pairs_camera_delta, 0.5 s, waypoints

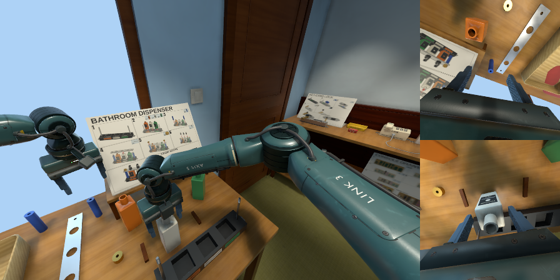R -137 260 441, 1 89 46, 76 -30 57, 78. L -385 130 438, -14 81 57, -66 36 -67, 78. Base. Camera 546, 0 -89 -46

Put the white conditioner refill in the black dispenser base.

R: position x=+0 y=+12 z=+6 rotation rx=+0.6 ry=+0.5 rz=+0.3 | L: position x=+0 y=+1 z=+0 | base forward=+0 left=+0 turn_left=+0.0
